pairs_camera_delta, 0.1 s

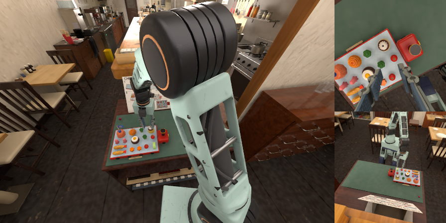R -114 81 664, 0 70 71, 99 7 -7, 41. Base. Camera 707, 0 -70 -71

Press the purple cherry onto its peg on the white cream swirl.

position x=+0 y=+0 z=+0 | base forward=-8 left=+30 turn_left=+0.1
